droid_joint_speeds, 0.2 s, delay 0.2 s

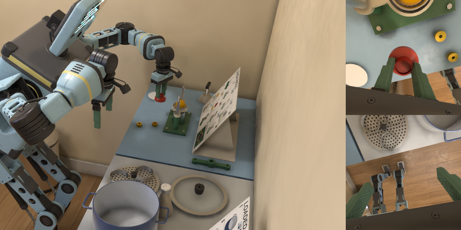R joints 150 52 -85 118 -59 106 -108, 385 -226 329, 0 0 -100, 0 -100 0, 110. L joints 122 66 -91 109 91 -91 15, 476 355 124, 0 0 -100, -48 -88 0, 30. Torso joints 371. Base. Camera 791 -1416 1132, -12 84 -53, 98 19 9

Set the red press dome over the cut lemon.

[-0.02, 0.00, -0.01, 0.01, -0.01, -0.01, 0.00, 0.00, 0.13, -0.56, 0.04, -0.78, 0.10, -0.17, 0.06, 0.78, 0.007, 0.000, 0.000, 0.00]
